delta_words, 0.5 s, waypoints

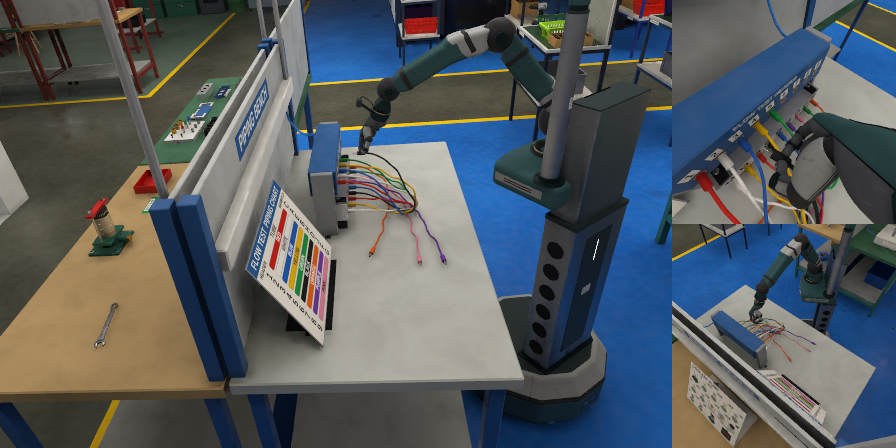R 24 748 1522, -27 78 -57, -24 52 82, 1, tips 18 35 106, 18 58 107, 7 45 63. Base. Camera 964, -5 55 83, 100 9 0

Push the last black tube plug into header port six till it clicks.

R left 7 down 33 away 92 tipnear 3 cw 15 tipright 4 close 1t501511494i503489493m500500500 B500500500
